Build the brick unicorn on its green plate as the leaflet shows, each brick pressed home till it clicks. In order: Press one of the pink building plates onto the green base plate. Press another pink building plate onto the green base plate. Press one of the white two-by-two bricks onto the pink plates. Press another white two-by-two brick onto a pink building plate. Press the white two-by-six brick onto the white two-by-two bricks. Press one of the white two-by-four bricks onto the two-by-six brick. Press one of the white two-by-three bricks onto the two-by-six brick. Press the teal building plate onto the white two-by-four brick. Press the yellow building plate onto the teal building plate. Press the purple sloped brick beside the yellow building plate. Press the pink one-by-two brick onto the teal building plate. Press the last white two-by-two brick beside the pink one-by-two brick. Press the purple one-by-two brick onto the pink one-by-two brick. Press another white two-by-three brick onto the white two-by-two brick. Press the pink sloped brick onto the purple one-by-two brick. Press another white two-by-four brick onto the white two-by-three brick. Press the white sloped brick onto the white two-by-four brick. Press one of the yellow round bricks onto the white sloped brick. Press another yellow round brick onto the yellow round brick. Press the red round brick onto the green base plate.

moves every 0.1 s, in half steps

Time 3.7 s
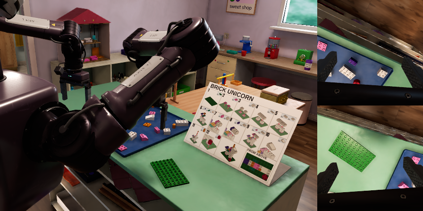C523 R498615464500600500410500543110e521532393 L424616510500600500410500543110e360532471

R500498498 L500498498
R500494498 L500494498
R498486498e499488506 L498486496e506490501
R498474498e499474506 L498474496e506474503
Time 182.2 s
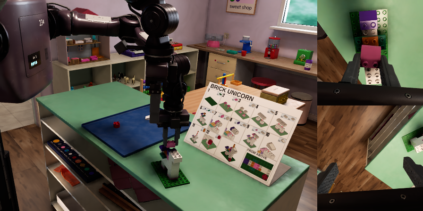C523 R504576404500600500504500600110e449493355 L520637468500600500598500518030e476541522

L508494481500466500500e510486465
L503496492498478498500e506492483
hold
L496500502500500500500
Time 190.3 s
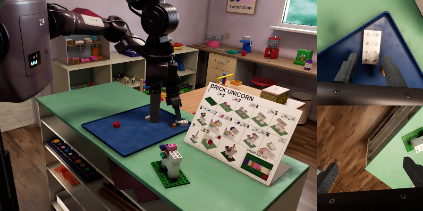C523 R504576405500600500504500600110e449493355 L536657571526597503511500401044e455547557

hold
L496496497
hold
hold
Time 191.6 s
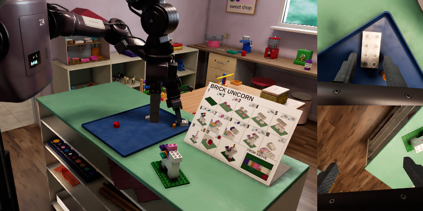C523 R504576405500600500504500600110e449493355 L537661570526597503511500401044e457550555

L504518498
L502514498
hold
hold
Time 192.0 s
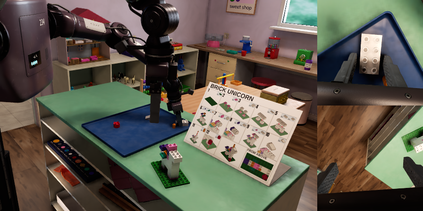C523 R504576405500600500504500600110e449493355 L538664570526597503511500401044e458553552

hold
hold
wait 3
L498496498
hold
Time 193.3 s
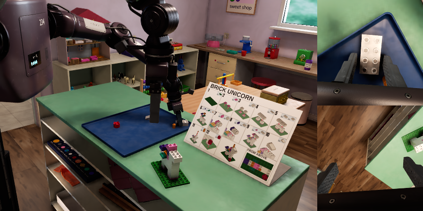C523 R504576405500600500504500600110e449493355 L538664570526597503511500401043e458553552

hold
L498496496500500500469
hold
hold
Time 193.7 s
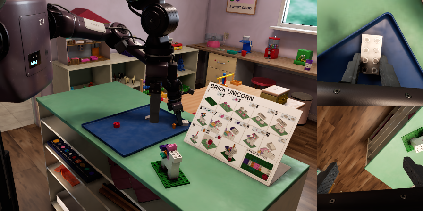C523 R504576405500600500504500600110e449493355 L538664570525597503511500401030e459553551

L492484497
L486460498
L482440482500506500500
L478432450500520500500
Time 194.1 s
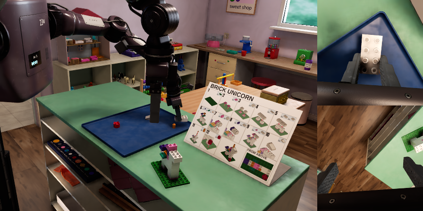C523 R504576405500600500504500600110e449493355 L536655567526597502507500400030e455547557

L476438424500528500500
L480452408500532500500
L485462397500532500500
L487468395500532500500
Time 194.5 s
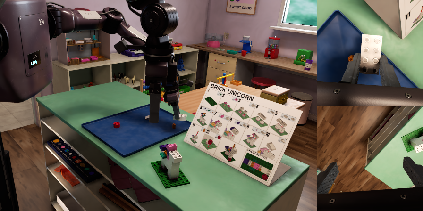C523 R504576405500600500504500600110e449493355 L532645547526596496483500401030e451539562

Re504502503 L487472397500532500500e516480486
L487474397500530500500
L489474395500530500500
L487474395500532500500
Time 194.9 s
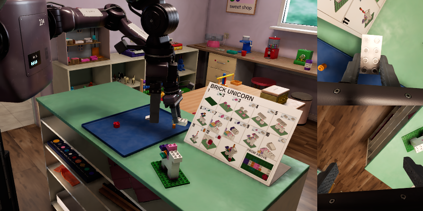C523 R504576405500600500504500600110e449493355 L530640524524597490460500408030e453535559

L487474393500532500500
L487474395500532500500
L487476395500532502500
L487474395498532502500e538482453
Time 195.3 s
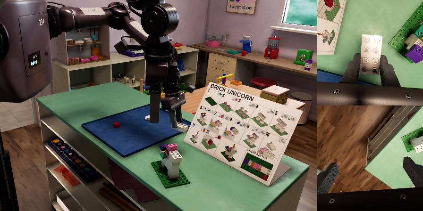C523 R504576405500600500504500600110e449493355 L528635504521597485442501419030e459533553

L487474395498530500500e536484453
L487474397500530500500e536490449
L487478395500532500500e537494443
L487480397500532500500e537494437
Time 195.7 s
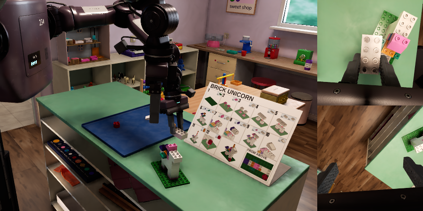C523 R504576405500600500504500600110e449493355 L526630481517597480424500435030e467530543

L488482401500532500500e534492433
L488490407500532498500
L490500423498530498500
L493510446498530500500
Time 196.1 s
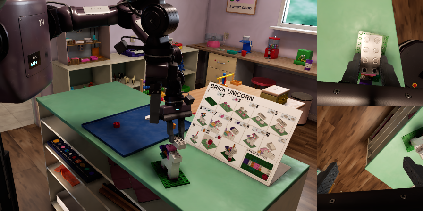C523 R504576404500600500504500600110e449493355 L524629460511597476409500458030e473529530

L496512470500524500500
L497506490
hold
hold
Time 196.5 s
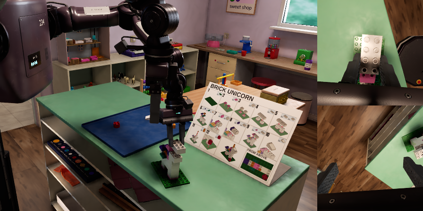C523 R504576404500600500504500600110e449493355 L524630457509597476406500465030e475529526

hold
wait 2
L498500502
hold
L498500502
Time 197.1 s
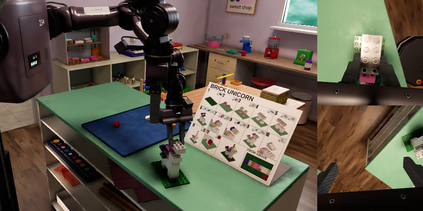C523 R504576404500600500504500600110e449493355 L524631457509597476406500465030e475529526

hold
L498498500500502500500
L498500500
L498506500
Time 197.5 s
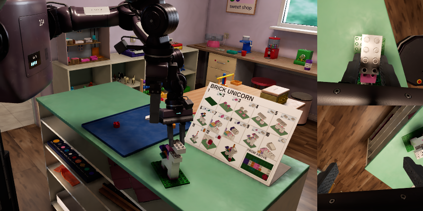C523 R504576404500600500504500600110e449493355 L525631457509597476406500466030e475529526

L496512500
L496518502
L497522504
L497518504
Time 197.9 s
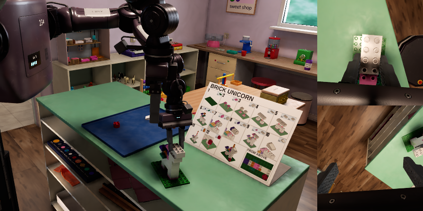C523 R504576404500600500504500600110e449493355 L524635458509597476406500466030e475532526

L497510504
L497504504
hold
hold
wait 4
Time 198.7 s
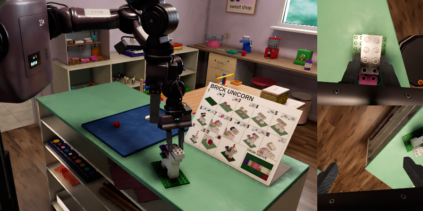C523 R504576404500600500504500600110e449493355 L524636458509597476406500466030e475533526

L498504502
L498512502
L496518500
L496524500
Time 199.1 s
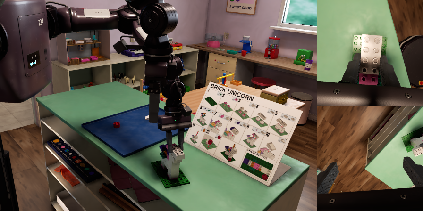C523 R504576405500600500504500600110e449493355 L524638458510596475406501465030e475533526

L496526500
hold
L496512502
L496504502
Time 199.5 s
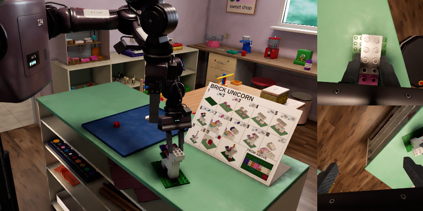C523 R504576404500600500504500600110e449493355 L524638458509596475406500466030e475534525

L496502500
hold
L496500500
hold
L496500500500500500514
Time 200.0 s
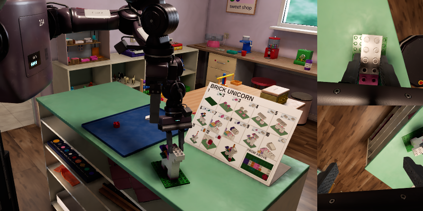C523 R504576404500600500504500600110e449493355 L524638458509597476406500466030e475534526

hold
hold
hold
hold
hold
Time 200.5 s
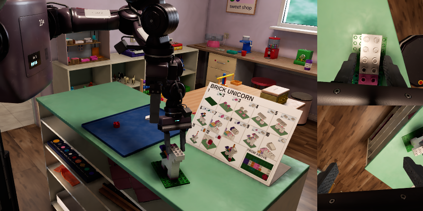C523 R504576404500600500504500600110e449493355 L524638458509597476406500466044e475534526

L498494502
L495474509500498500500
L493454521502494500500
L489456554504486500500
